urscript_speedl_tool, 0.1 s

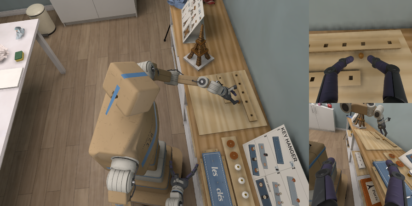R 44 1257 336, 25 33 91, 96 -19 -20, 126, tips 0 -74 146, 0 74 147. L 418 1307 780, 71 70 8, 11 0 -99, 34, tips 0 25 146, 0 -25 146. Base. Camera 1381, -8 86 51, 100 9 0

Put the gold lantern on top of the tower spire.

speedl(in_tool([0.000, 0.000, 0.000, 0.00, 0.00, 0.00]), a=5) # right
rq_move(0) # right
set_thumb([0.000, 0.000, 0.000]) # right
set_index([0.000, 0.000, 0.000]) # right
speedl(in_tool([-0.038, -0.004, 0.118, 0.00, 0.00, 0.00]), a=5) # left
rq_move(187) # left
set_thumb([0.000, 0.000, 0.000]) # left
set_index([0.000, 0.000, 0.000]) # left
set_base([0.000, 0.000, 0.00])
